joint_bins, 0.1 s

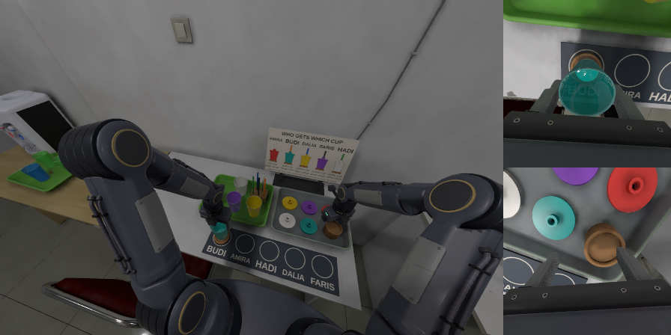R joints 2 44 -1 97 -29 42 -9, 492 -215 91, -1 1 -100, 49 -87 -1, 87. L joints -3 23 -12 128 -32 30 21, 341 245 122, 0 0 -100, 0 -100 0, 75. Torso joints 526. Base. Camera 52 22 789, 69 19 -70, 27 -96 0

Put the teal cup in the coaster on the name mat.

132 128 128 125 129 129 123 201 128 128 128 128 128 128 128 160 128 128 128 128
